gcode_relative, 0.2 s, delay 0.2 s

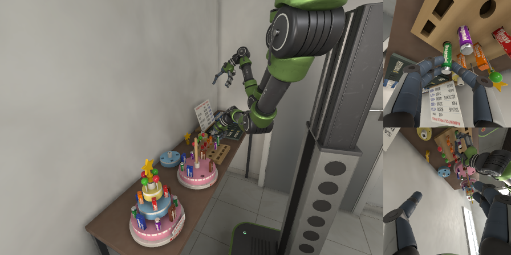R 409 -439 1262, 31 53 -79, -87 50 0, 100, tips 0 -59 146, 12 58 147, -12 58 147. L 395 -316 916, 21 -37 -91, 87 49 0, 12, tips 0 15 145, 12 -13 147, -12 -14 146. Base. Camera 172 773 1514, 32 -85 -42, -94 -34 -5

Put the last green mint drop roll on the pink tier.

T1 G91 G1 X0.0 Y0.0 Z0.0 A0.0 B0.0 C0.0 S100.1
T2 G91 G1 X7.1 Y24.9 Z30.9 A0.0 B0.0 C0.6 S0.0
T2 M100 (index) 0.0 1.0 -0.9
T2 M100 (middle) 0.0 1.3 -0.9
